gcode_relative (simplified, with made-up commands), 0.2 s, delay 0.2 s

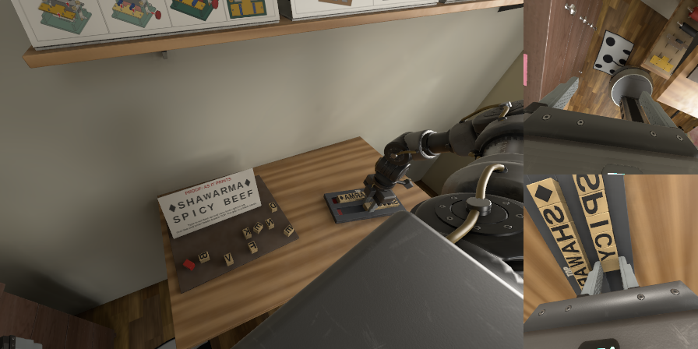R 287 -667 36, 1 1 -100, -91 42 0, 29. L 400 345 203, 0 0 -100, 0 -100 0, 110. Base. Head -35 47. Camera 116 -45 744, 56 -39 -73, -57 -82 0

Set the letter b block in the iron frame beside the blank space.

T1 G91 G1 X0.4 Y0.2 Z4.1 A0.0 B0.0 C0.0 S44.3
